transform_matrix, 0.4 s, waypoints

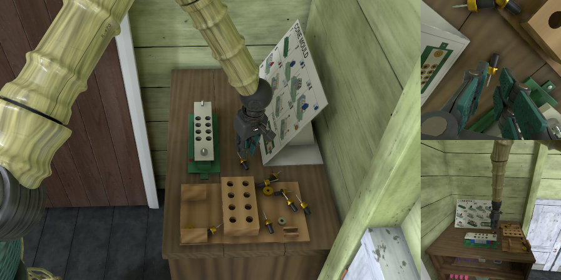R 656 -487 901, 5 7 -100, -72 69 1, 20. Base. Camera -162 -662 1852, 63 22 -74, 33 -94 0
matrix: -0.690 -0.722 0.047 0.656 -0.719 0.692 0.067 -0.487 -0.081 0.012 -0.997 0.901; gripper: 0.020
base: 0.000 0.000 0.000

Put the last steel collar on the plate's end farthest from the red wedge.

matrix: -0.747 -0.665 -0.002 0.538 -0.665 0.747 0.019 -0.602 -0.011 0.016 -1.000 0.910
